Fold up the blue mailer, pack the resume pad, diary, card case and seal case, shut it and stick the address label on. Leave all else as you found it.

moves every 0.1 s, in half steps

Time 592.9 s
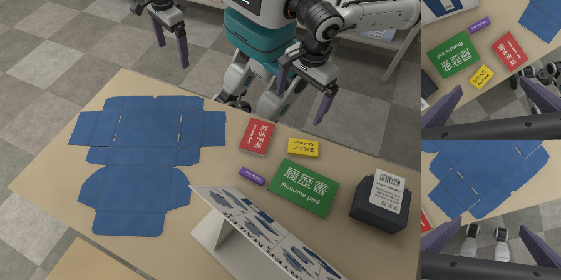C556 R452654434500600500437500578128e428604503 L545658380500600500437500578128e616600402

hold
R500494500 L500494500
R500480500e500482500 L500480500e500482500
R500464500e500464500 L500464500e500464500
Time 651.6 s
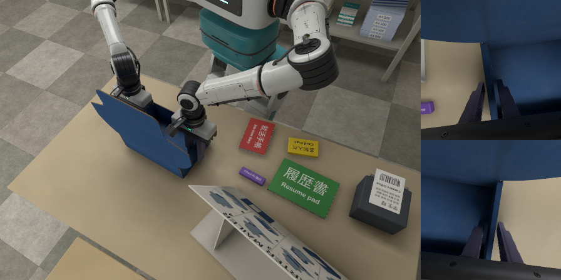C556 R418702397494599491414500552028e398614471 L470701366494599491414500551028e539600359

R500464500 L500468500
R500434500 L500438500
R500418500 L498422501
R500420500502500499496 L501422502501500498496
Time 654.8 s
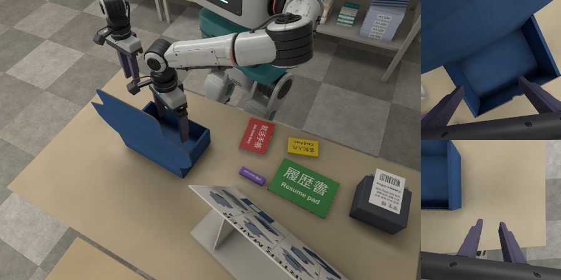C556 R410678435493599491422500563036e385600507 L453678380495600495439501579124e527591365

L493500504500506500500
R500500500
hold
hold
hold
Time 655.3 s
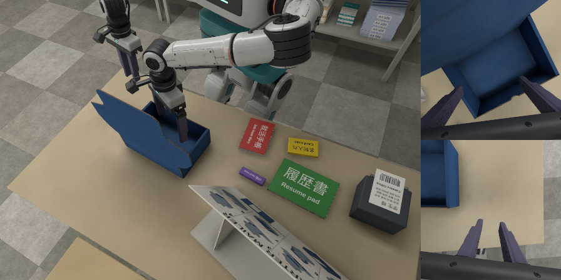C556 R410678435493599492422500563036e385600509 L452678380495600495440501580124e526591365

B500500502
B500500509
B501500519
L502500499 B502500530
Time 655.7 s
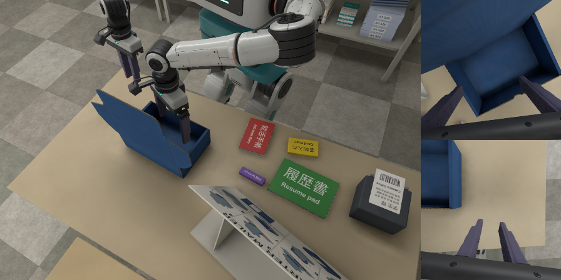C556 R412678432493599492420500560036e384600505 L455678378495600495438501578124e529591365

R501500498 B502500539
B502500548
L502500499 B503500556
B504500563
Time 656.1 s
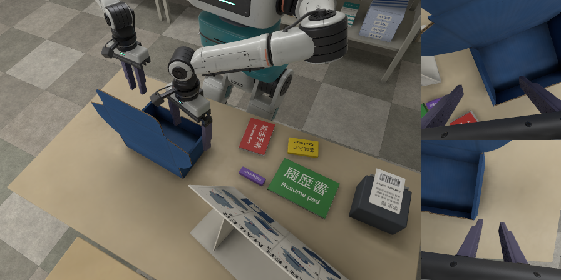C556 R420678417495599491413499548036e382600485 L471678370496600494427501568124e546591368

B504500568
B504501572
R502500499 B504501575
L502500499500498500500 B504500578
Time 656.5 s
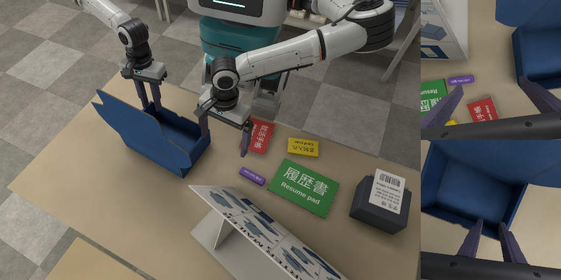C556 R436678397497599491404499528036e385600455 L497678362497600493414501551124e570591376

B504500578
B505500577
B505500575
B504500572
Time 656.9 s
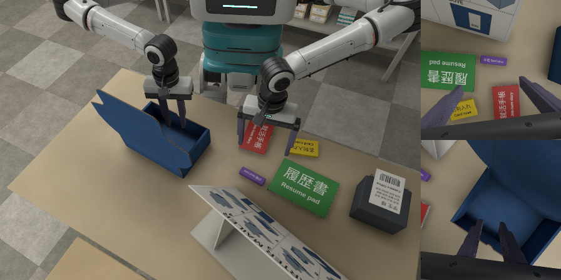C556 R456678381499599490400499507036e395600423 L522678359499600493405501531124e593591391

B503501567
B503501560
L498500501 B503500553
B503500546
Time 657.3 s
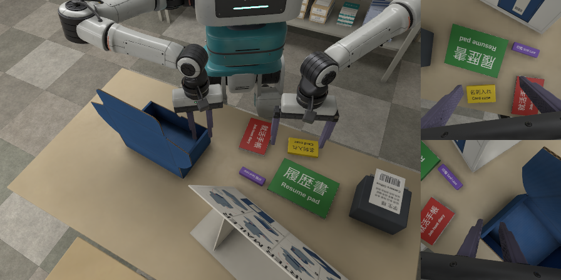C556 R477678370501599490401499487036e408600401 L546678362500600493401501511124e609591407

R498500501 B502500537
R498500501 B502500527
B501500517
L498500499 B500500507
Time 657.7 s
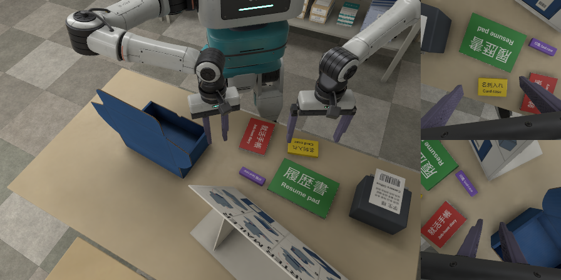C556 R489678366502599490403499477036e415600391 L558678366501600493400501500124e615591415

R498500501 L498500499500502500500
hold
hold
hold
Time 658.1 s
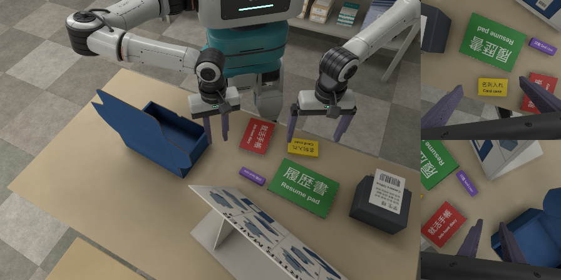C556 R488678366502599490403499476036e415600391 L558678366501600493400501501124e615591415

L494518466500506500500
L487536433500512500500
L485544421500512500500
L485542421499512502500
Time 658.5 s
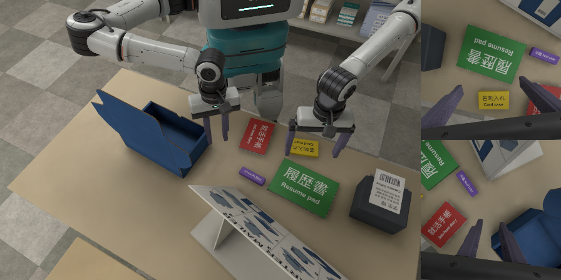C556 R488678366502599490403499476036e415600391 L556685354500600494400501507124e608597409

L486542423499514502500
L487540429498512501500
L491524455
hold
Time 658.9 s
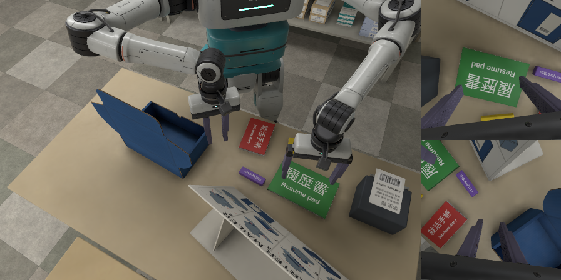C556 R488678366502599490403499476036e415600391 L553692341499600494401500515124e598606403

hold
L501500498
L501502498500502500500
hold
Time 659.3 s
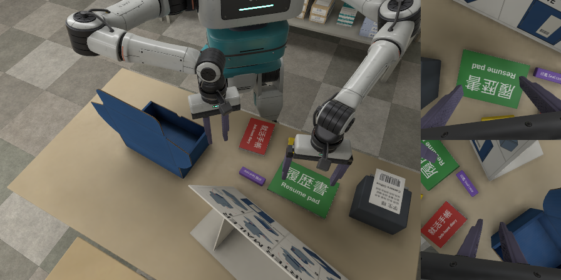C556 R488678366502599490403499476036e415600391 L554692340499600493401500516124e598606403

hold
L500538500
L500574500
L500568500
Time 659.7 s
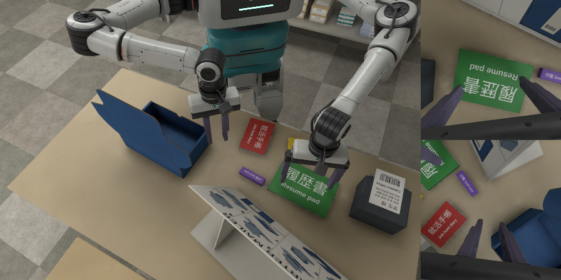C556 R488678366502599490403499476036e415600391 L553700340499600494401500516124e597611402

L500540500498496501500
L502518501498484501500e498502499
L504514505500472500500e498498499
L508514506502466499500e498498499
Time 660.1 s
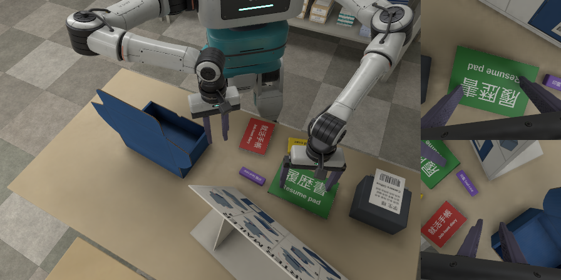C556 R488678367502599490403499476036e415600391 L553704340500600492400500506124e596612402

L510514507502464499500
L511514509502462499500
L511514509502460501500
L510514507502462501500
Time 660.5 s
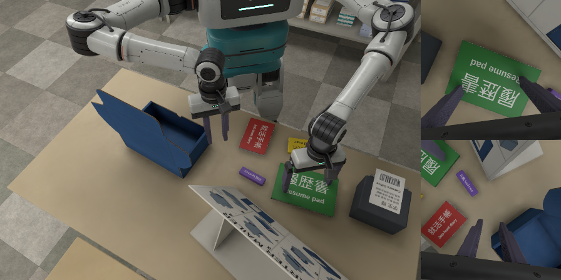C556 R488678367502599490403499476036e415600391 L555704340502600492402500479124e596611402

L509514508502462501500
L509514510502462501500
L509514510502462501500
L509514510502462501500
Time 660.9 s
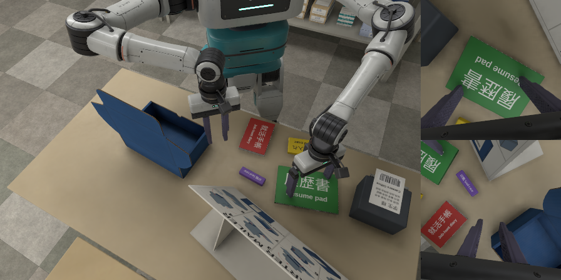C556 R488678367502599490403499476036e415600391 L557704341503600493412500453124e596610402

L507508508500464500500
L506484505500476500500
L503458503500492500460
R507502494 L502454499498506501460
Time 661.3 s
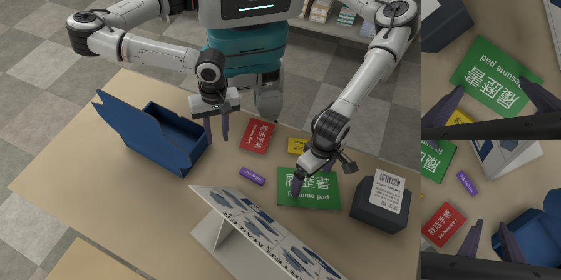C556 R488678366502599490403499476036e415600391 L558700342504600494420500440124e597607403

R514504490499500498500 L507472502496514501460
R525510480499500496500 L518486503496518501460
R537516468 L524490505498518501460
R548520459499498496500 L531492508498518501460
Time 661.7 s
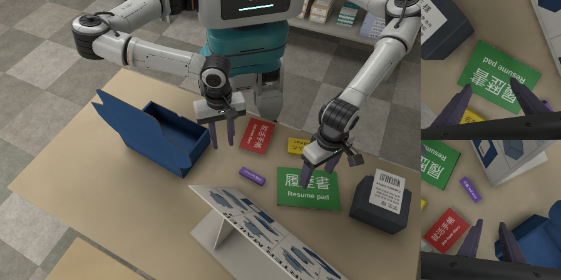C556 R493680363503599490403501477036e420602388 L561696343503600491414498449084e603604405

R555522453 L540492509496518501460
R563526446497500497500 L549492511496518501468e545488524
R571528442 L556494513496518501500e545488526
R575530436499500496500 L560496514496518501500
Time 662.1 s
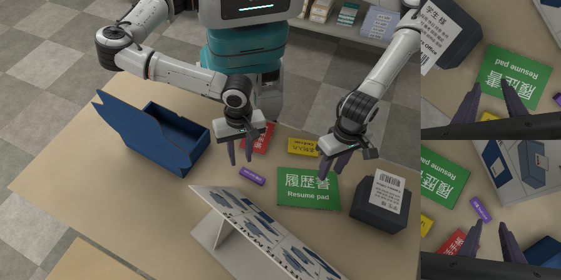C556 R506685352505599489403503476036e434605382 L570694345501599488408497461044e613602411

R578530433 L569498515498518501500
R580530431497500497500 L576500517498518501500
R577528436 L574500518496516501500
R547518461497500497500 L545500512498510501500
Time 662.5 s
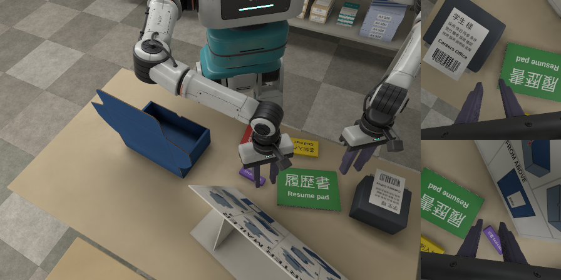C556 R525692336507599489403504476036e455613379 L588693349498599485403494476035e625602420

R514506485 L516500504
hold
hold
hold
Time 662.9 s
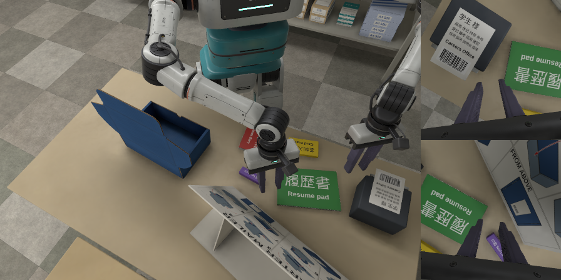C556 R526693334508599488403505476036e457613379 L589693349498599485403494477035e626603421

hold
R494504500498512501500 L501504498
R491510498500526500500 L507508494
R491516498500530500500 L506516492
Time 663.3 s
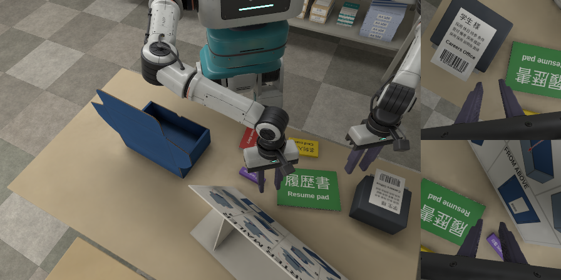C556 R526694334507599487401505485036e456614379 L590694349498599485403495477035e626603421

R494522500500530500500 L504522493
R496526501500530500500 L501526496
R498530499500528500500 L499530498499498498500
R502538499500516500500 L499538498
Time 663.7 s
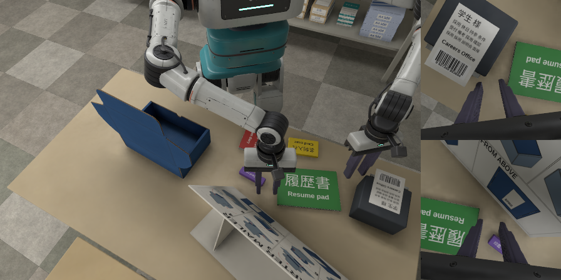C556 R524700334504599486400505508036e458616379 L591700348498599485403495477035e625606419

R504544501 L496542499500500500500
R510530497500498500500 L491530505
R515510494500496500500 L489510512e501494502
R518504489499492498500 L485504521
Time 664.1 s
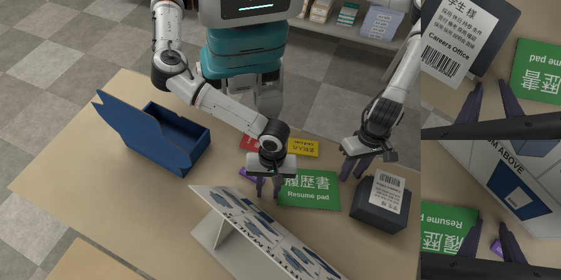C556 R526706333503599486400504509036e461620379 L589706349499599485403495477036e624608418

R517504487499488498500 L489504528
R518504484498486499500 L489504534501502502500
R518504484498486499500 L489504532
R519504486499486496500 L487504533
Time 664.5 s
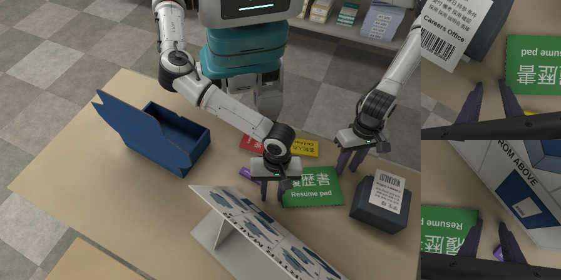C556 R528706331504599486400504501036e465621380 L588706354499599484403495478035e627607421

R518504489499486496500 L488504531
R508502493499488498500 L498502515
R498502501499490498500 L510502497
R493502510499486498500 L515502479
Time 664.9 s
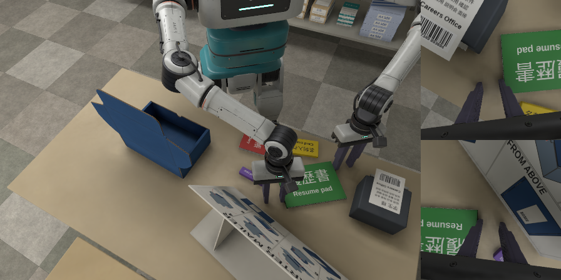C556 R530706330506599487400505492036e466621380 L587706358498599485403495478035e628606422

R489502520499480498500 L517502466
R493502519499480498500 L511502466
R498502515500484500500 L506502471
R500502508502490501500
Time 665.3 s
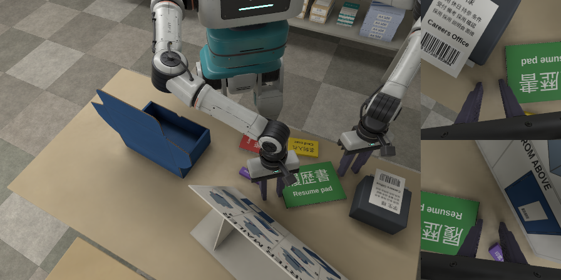C556 R529706333508599486403505478036e461620379 L589706352498599486403495477035e626608420

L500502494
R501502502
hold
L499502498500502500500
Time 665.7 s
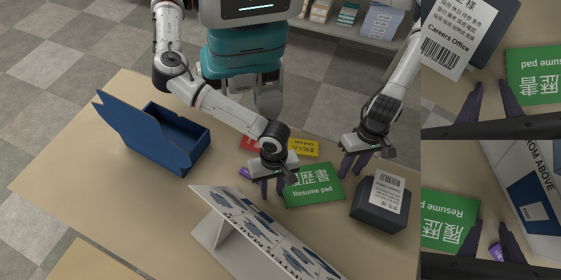C556 R529706333508599488403505477036e461620379 L589706351498599485403495478035e626608420

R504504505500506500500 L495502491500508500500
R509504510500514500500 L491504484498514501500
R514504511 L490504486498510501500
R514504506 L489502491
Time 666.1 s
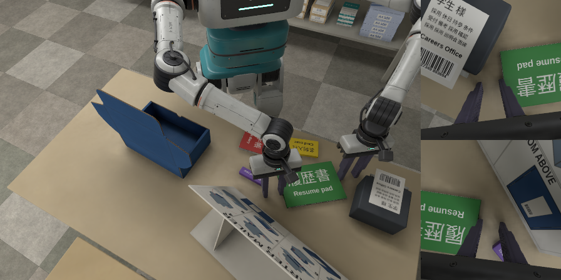C556 R530706335507599487402504483036e462620379 L588706349498599486401496484036e624609418

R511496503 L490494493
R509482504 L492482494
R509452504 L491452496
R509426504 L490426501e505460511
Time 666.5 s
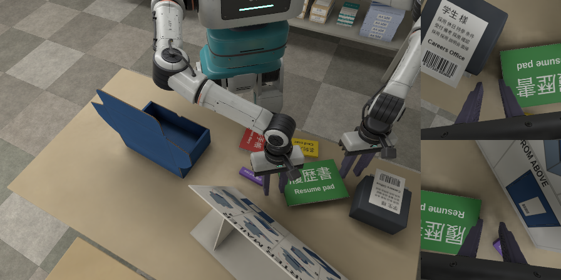C556 R530699335506599487401503483035e462618379 L588699349498599486401496484035e624607419

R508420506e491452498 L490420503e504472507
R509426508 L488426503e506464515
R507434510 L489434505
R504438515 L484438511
